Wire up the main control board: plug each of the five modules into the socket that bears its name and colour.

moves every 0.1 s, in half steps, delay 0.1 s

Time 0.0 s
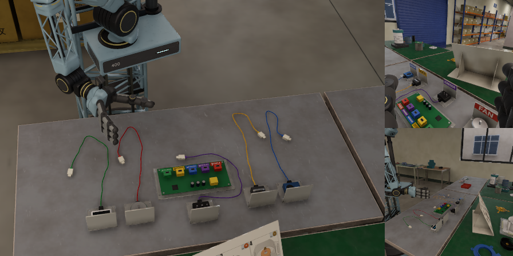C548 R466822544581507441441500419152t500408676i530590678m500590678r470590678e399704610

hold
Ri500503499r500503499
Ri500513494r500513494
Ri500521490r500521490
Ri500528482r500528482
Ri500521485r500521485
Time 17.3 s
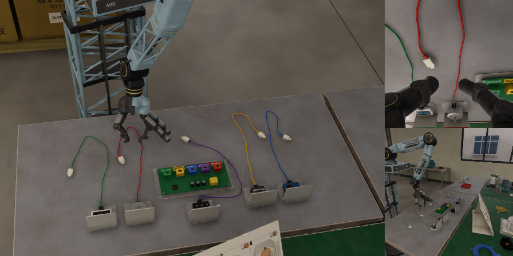C548 R464870565501593464600501504030t500472676i530625657m500525678r470625657e505700566

R451510469506454500500
R457512471509456503500
R466512476513462504500
R473510479517470506500
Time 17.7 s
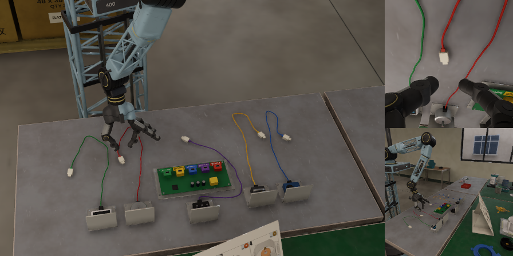C548 R455873559511595471593500536030t500472676i530625657m500525678r470625657e492702559

R480506485516482508500
R489502490513492506500
R497500495507498504500
hold
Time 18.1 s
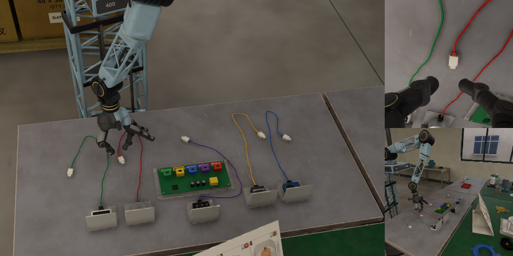C548 R452874556510598481588500547030t500472676i530625657m500525678r470625657e485699557

hold
hold
R501508504502500501500
R502516507506500502500
R505528510509502505500
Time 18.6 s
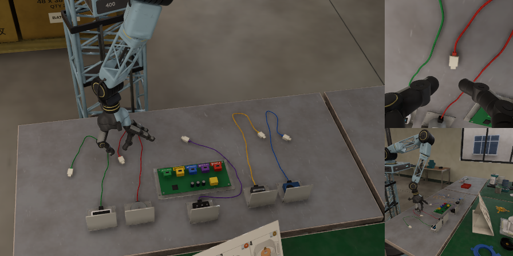C548 R452874557509598482588500547030t500472676i530625657m500525678r470625657e485698557

R506534508514502509500
R506540508516502509500
R505540504516502508500
R503542503515502507500
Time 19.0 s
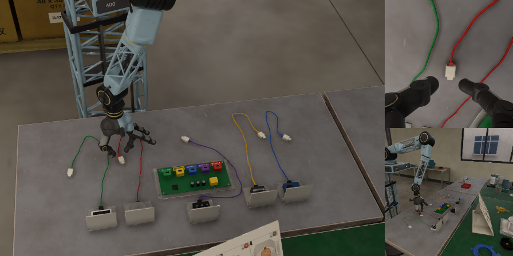C548 R453880558505599489589500546030t500472676i530625657m500525678r470625657e485702555

R502538501511500506500
R501534503506500502500
R500526500
R500518500
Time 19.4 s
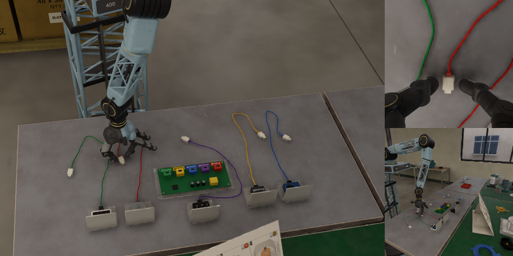C548 R453889559501600498589500546030t500472676i530625657m500525678r470625657e481708552

R500514500
hold
R500514500
Rt500502500i500499501m500498500r500499501
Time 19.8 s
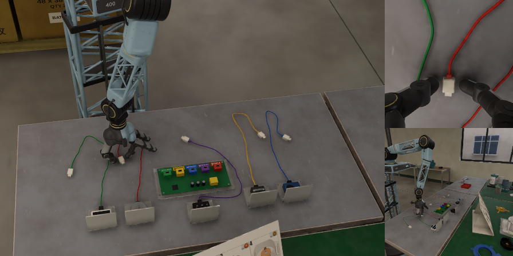C548 R453890559500600498589500545030t500473676i530625657m500526677r470625657e481709552

Rt500504499i500496503m500493499r500496504
Rt500507498i500493506m500489497r500493506
R502508501i500493506r500492507
R502502501t500507498i500492506r500490508
R503498503t500507499i500492506m500495499r500492506
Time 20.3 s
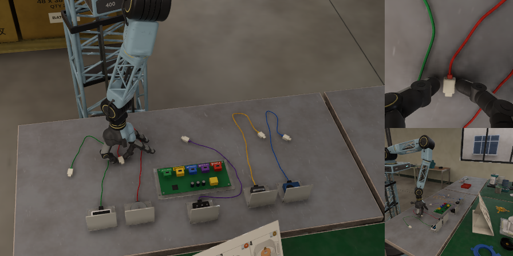C548 R452891559500600498589501545020t500475675i530619662m500518675r470618663e481709552

R501498503t500506499i500492506r500493505
Ri500492505m500495499
Ri500492505m500494498r500497502
Rt500504499i500493504m500493498r500497502
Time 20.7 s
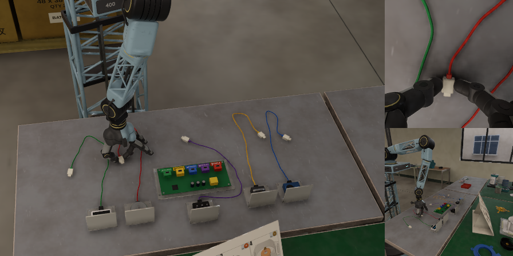C548 R453890559501600498589500546015t500479674i530610668m500517676r470610669e481709552

Rt500505499i500492504
Ri500493504
R500498500i500494503
R500490500i500495502m500493498
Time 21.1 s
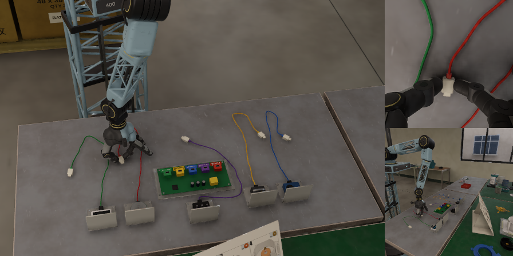C548 R453890559501600498589500546015t500479675i530601674m500517676r470607671e481709552

R502480501t500506499m500494499
R511464499i500497501
R524452497500498500500
R546442494500492500500t500507498m500492497
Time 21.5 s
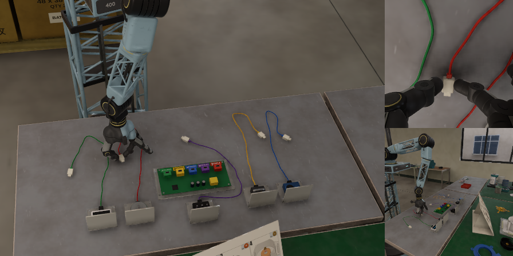C548 R454886559501600498589500545015t500479675i530596676m500518677r470607671e480705553

R566442492498490499500
R583448490498486499500
R594460489499484497500
R599470488499482497500
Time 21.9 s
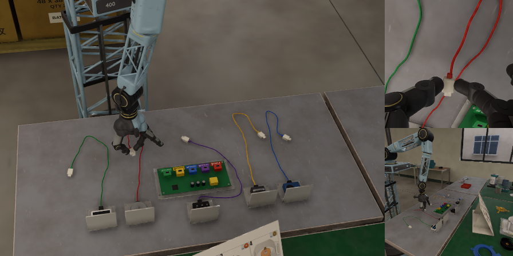C548 R466875558502600497586500552014t500480675i530595676m500518677r470607671e486692559

R599478486499482497500
R604484486499482497500
R603490488499484497500
R603494488497484497500
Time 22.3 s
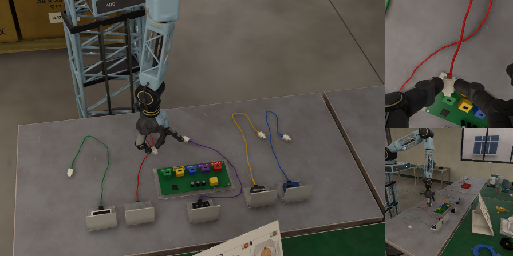C548 R487870555503600497578500562014t500480675i530595676m500518677r470607671e493685565

R604496486497482497500
R605498488497482497500
R601502487497482497500
R601506487497482497500
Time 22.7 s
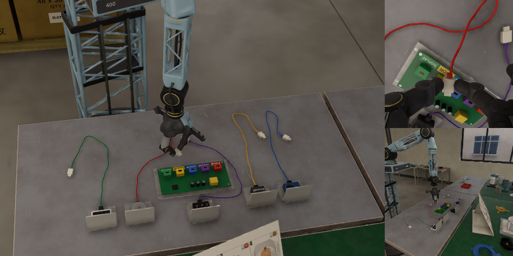C548 R506869553505600496571500570014t500480675i530595676m500518677r470607671e499685569

R603510488499482497500
R601514487499484497500
R595518487499484497500
R582518489497488497500
